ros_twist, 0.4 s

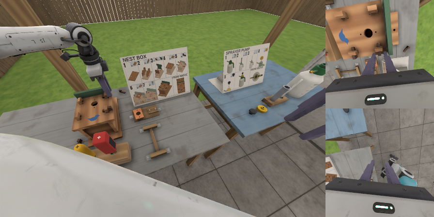R 369 -264 327, 0 0 -100, -95 -32 0, 40. L 463 418 171, 0 0 -100, 80 60 1, 30. Base. Head 17 52. Camera 142 22 564, 59 18 -78, 29 -96 0

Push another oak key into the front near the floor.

right_twist: {linear: {x: 0.000, y: 0.000, z: 0.000}, angular: {x: 0.00, y: 0.00, z: 0.00}}
right_gripper: {position: 0.040}
left_twist: {linear: {x: -0.034, y: 0.100, z: 0.088}, angular: {x: 0.00, y: -0.01, z: -0.09}}
left_gripper: {position: 0.038}
cmd_vel: {linear: {x: 0.000, y: 0.000}, angular: {z: 0.000}}
head: {pan: 0.00, tilt: 0.00}
